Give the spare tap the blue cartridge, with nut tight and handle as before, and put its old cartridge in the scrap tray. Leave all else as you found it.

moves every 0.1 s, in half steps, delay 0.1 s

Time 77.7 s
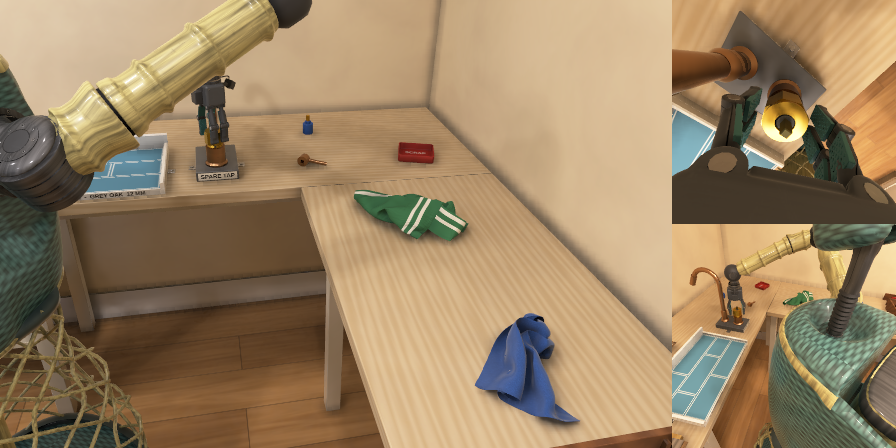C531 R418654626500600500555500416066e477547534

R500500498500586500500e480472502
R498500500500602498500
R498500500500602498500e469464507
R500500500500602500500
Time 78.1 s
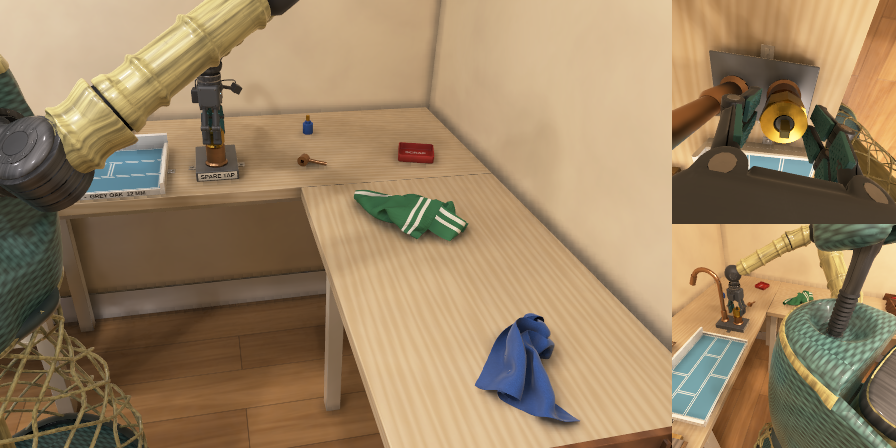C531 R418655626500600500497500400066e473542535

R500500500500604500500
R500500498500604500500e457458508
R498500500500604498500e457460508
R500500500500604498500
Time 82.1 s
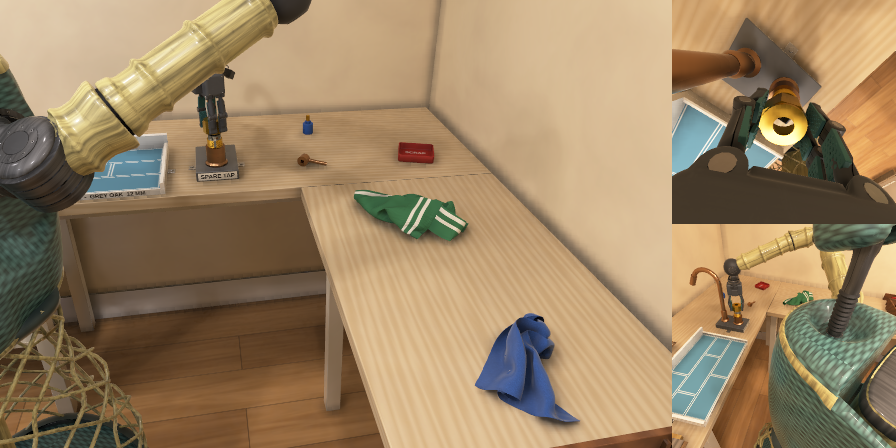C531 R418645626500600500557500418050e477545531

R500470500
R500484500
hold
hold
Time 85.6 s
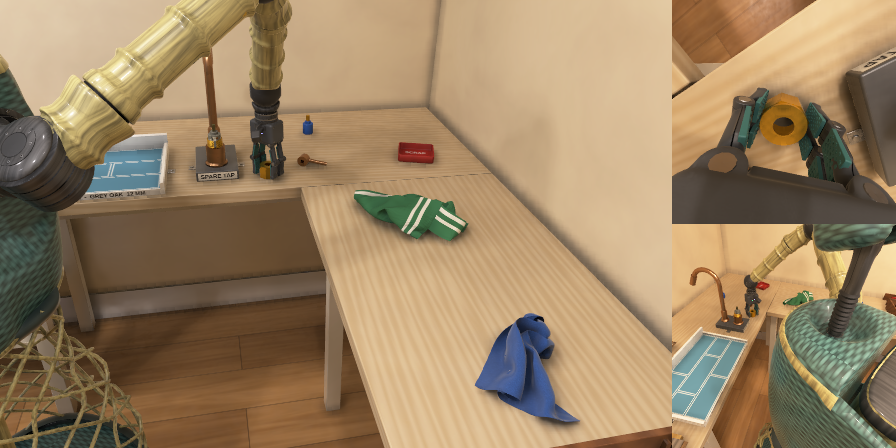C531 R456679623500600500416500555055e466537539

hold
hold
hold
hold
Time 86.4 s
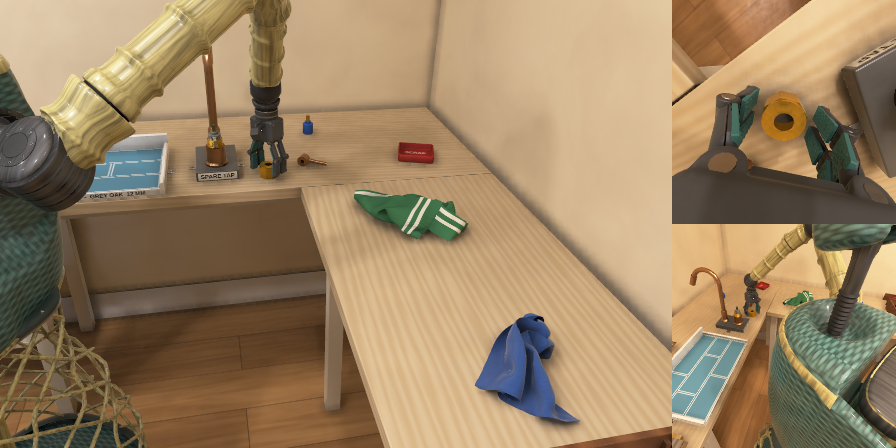C531 R455674623500600501422500563072e464531536

R488440501506568500500
R482448500508580501496
R480448498512592503500e426434494
R478444498514598505500e421434489
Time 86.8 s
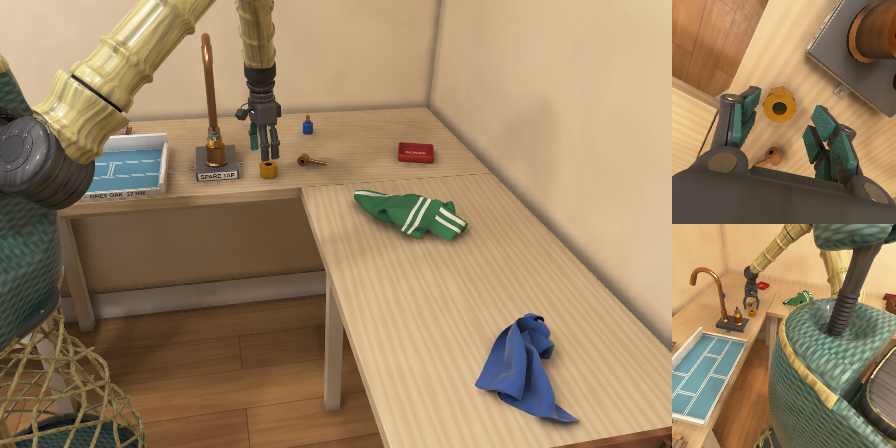C531 R452661623501600506466495594067e450517534

R478442498513600507500e412434491
R478444498513600509496e408438492
R478444500515598511500e410444491
R476446500517598513500e409450486
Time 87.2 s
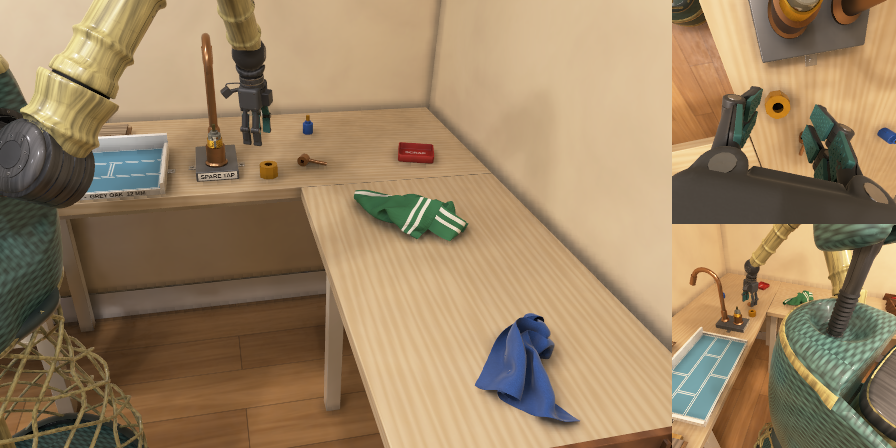C531 R447649623503599515541485590063e430503532

R468450497521594516500e411454483
R460458497525590518497e411458481
R448468496531580519500e422462477
R438478495537568517500e434468474
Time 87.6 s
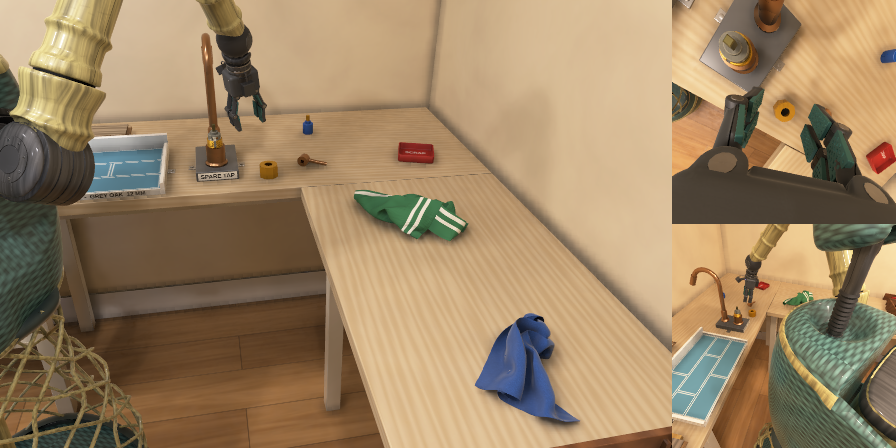C531 R441640622505596527587482546060e415496529

R430488494541558515500
R426496494543548516500
R432500496539538515500e520492476
R444502495533530515500e548502482
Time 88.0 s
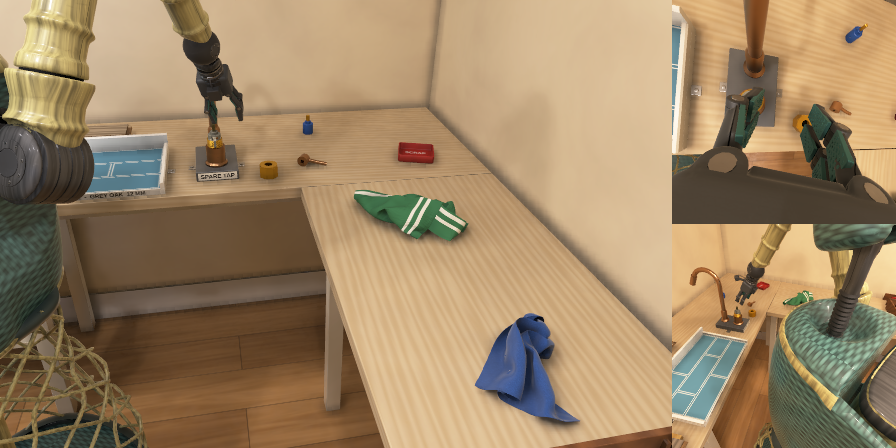C531 R427637621511585551599488497060e404490524

R462502495525520510500
R474500498515510507500
R486500501508504505500e539506493
R494500500e531506495
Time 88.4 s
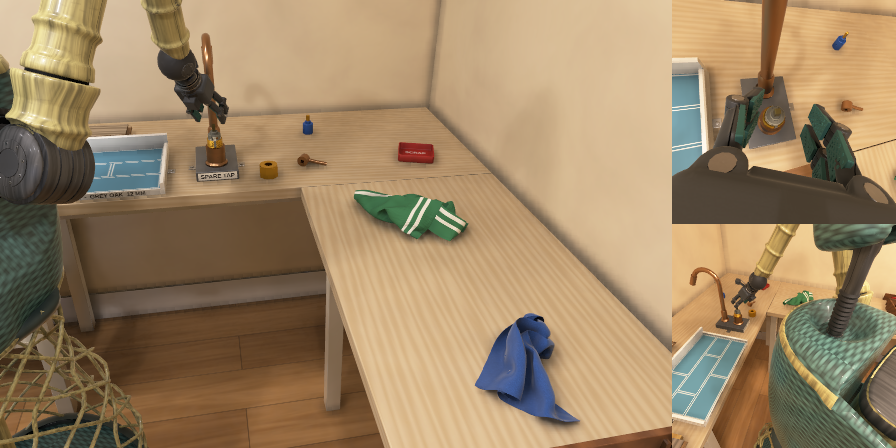C531 R417637620515575564598499479060e412491521

hold
hold
hold
R501516510
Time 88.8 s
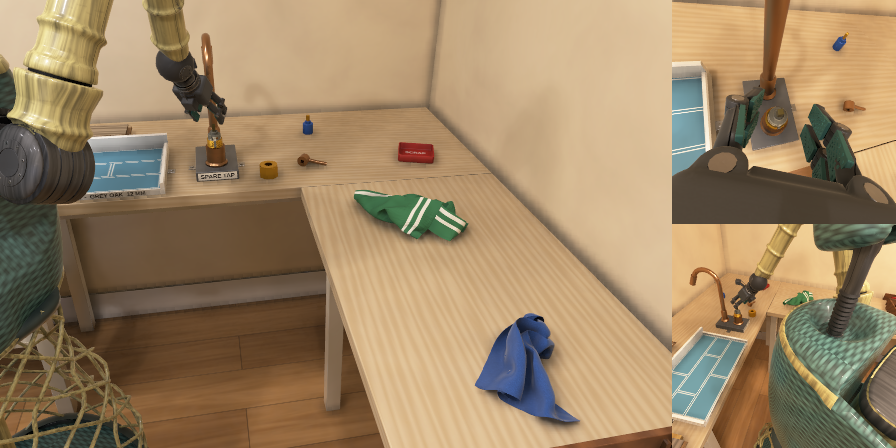C531 R417637620514575565598500479060e416491520

R504534518
R506550527
R506552527
R502540520502500500500
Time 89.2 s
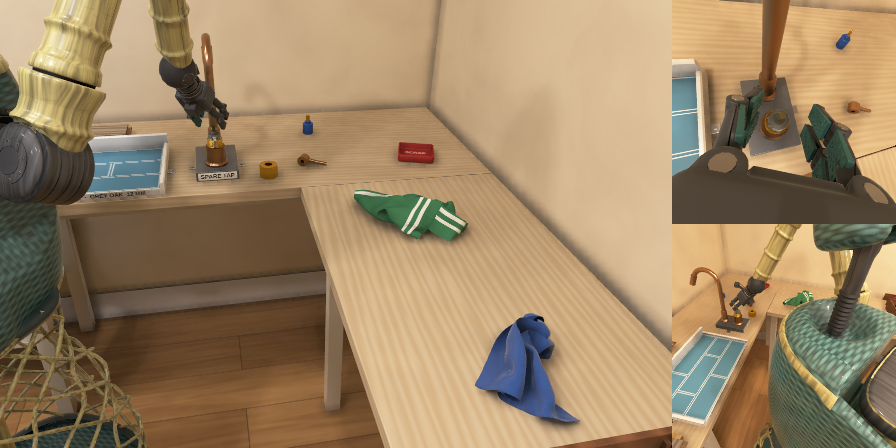C531 R418645624514575565598500479060e421499530

R501526512
R502512504
R500502502
hold
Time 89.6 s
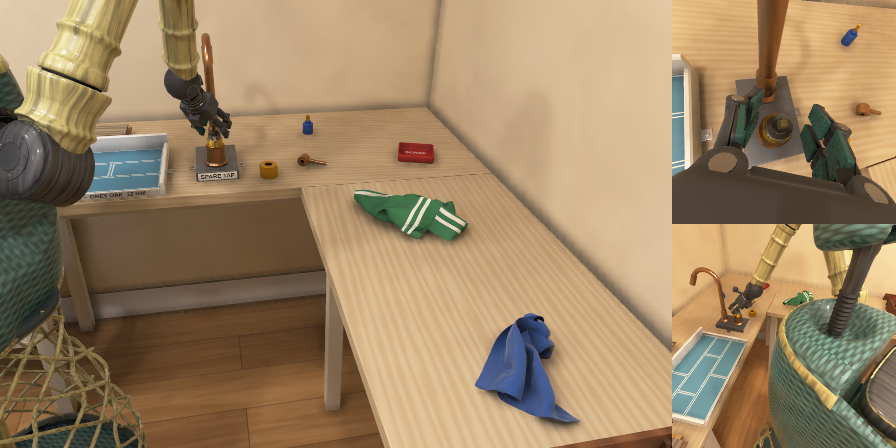C531 R418650627514575565598500479060e425502533

R498500500500500500460
R500500500500500500460
R500500500500500500460
R500500500500500500460
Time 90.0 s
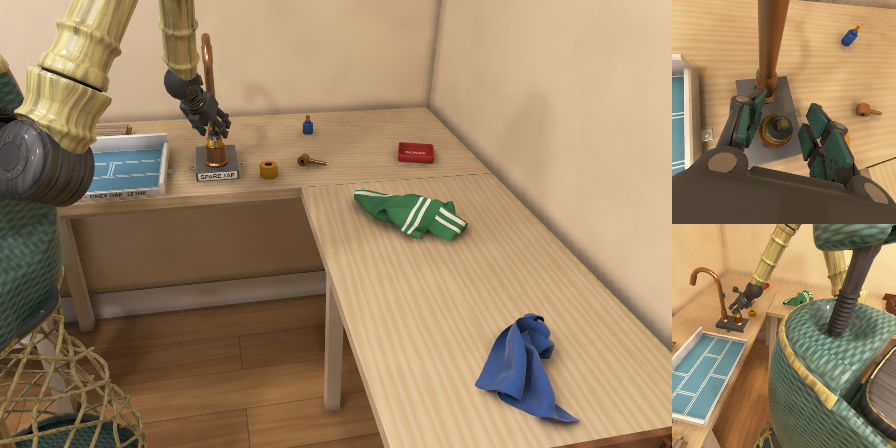C531 R418650627514574565598500479044e425502533

R498500500500500500490
R500500500500500500490
R500500500500500500490
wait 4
R500486500e478488494
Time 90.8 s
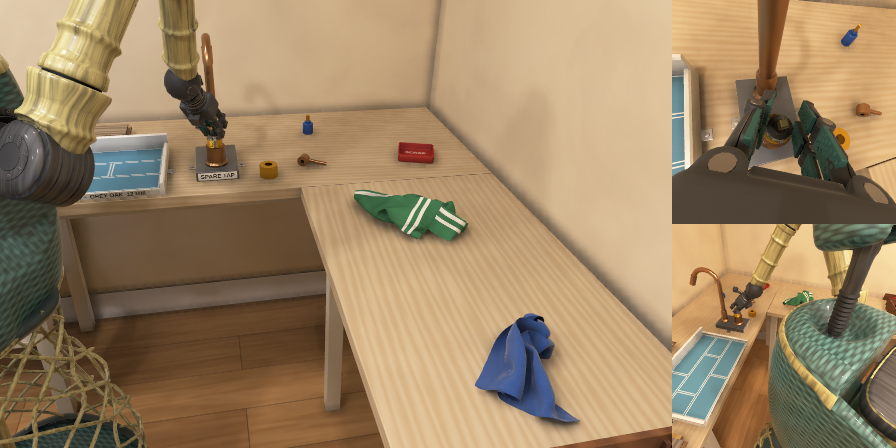C531 R418650627514574565598500479034e425502533

R500470500e469476483
R498460500e470472475
R498460500e470474473
R500468500e478480478
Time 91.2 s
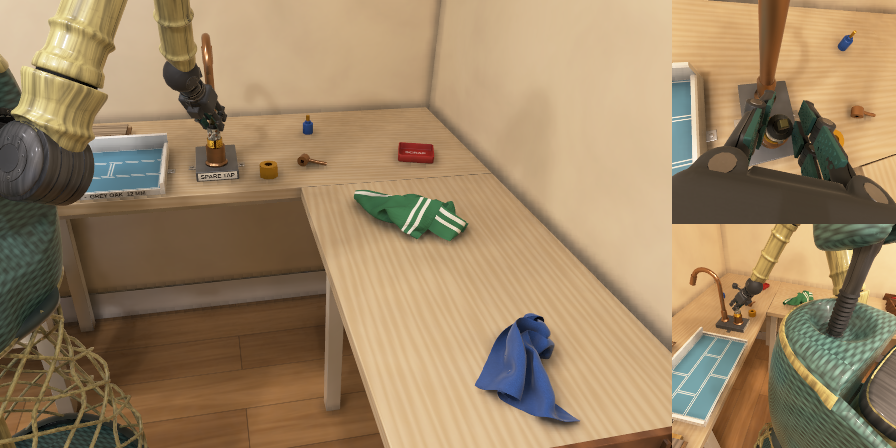C531 R418644627514574565598500479034e420498530

R500478500e485486485
R500488500e493494493
Re498498498
hold
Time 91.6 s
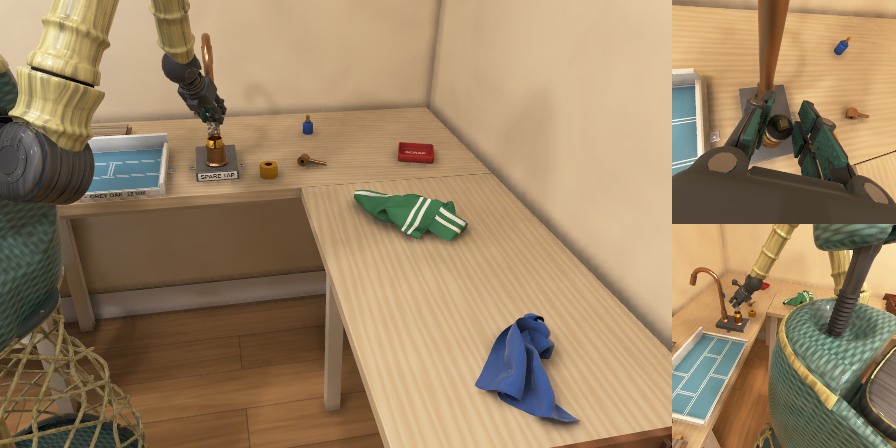C531 R418640627514574565598500479034e417495526

hold
R522500506500502500500
R545500512498504500500
R569500516498506500500
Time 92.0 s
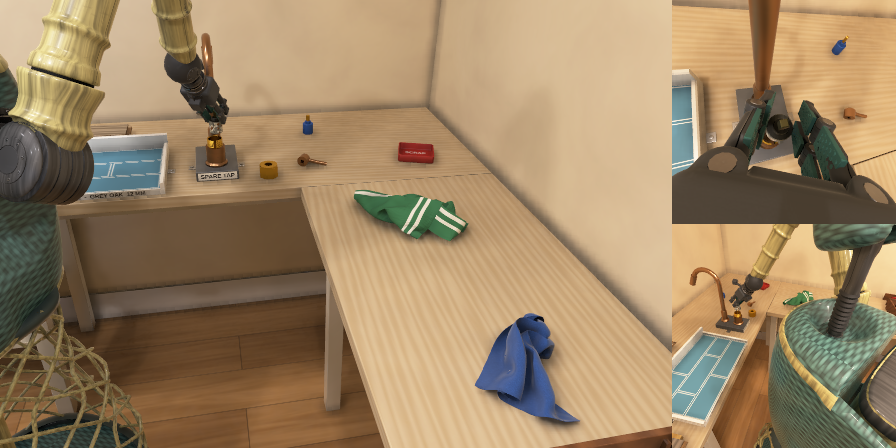C531 R421640628515575565597500478034e418495526

R587500519500510500500
R602498525500512500500
R612498527498512500500
R616500530498512500500
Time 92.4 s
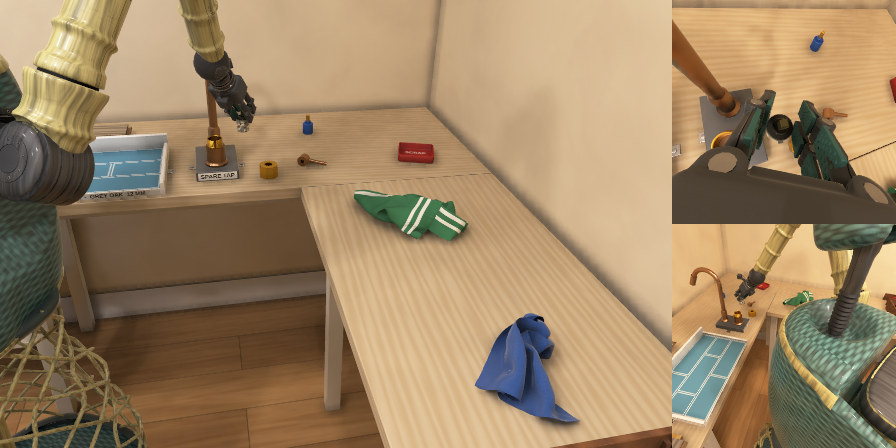C531 R444640633519576562595500470034e426499528

R616500530500512500500
R618500528500512498500
R618498528500512498500
R616498528500514498500
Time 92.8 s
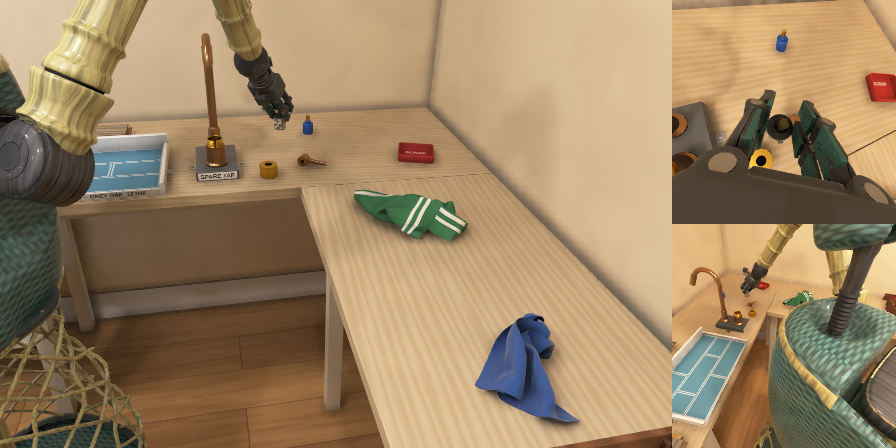C531 R470640640525576560592500462034e433505532

R614498528500514500500
R614502530500512500500
R616504530500512498500
R616508530500512498500
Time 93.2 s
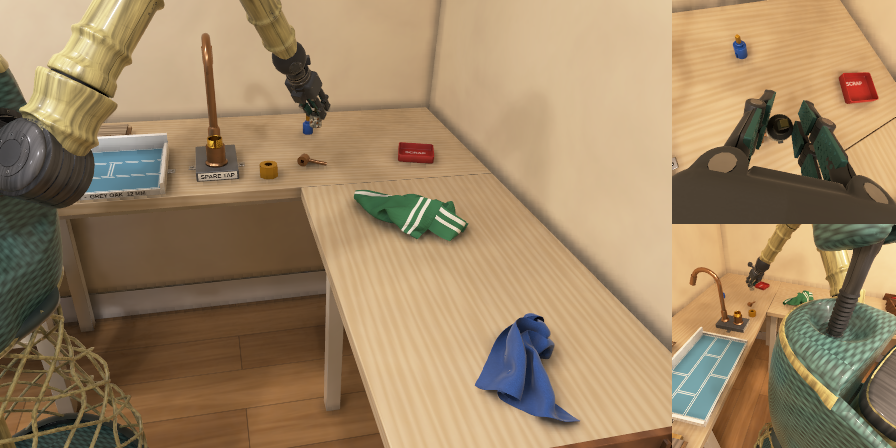C531 R492640646529577557589501454034e436510537

R614512530500512498500
R614514528500512498500e529558541
R614518528502512498500
R614524528502512498500
